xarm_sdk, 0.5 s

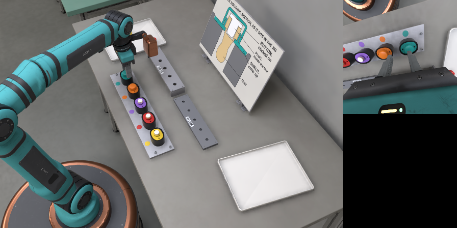R 341 325 943, 1 0 -100, -27 96 0, 40. Camera 407 -778 2003, 6 63 -78, 99 -13 -4
arm.set_servo_cartesian([341.2, 325.3, 943.3, -179.7, 0.3, -164.1])
arm.set_gripper_position(308)

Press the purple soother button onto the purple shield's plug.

arm.set_servo_cartesian([303.7, 458.6, 944.5, -180.1, 0.5, -164.0])
